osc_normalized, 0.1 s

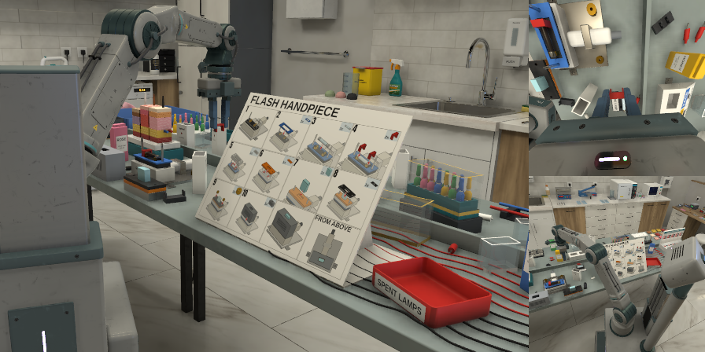R 477 -427 157, -1 1 -100, 35 -94 -1, 25. Base. Camera -893 -51 384, 91 -34 -25, -34 -94 2

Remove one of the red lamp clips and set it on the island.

[-0.001, -0.024, -0.141, 0.000, 0.000, 0.000, 0.77, 0.000, 0.000, 0.000]
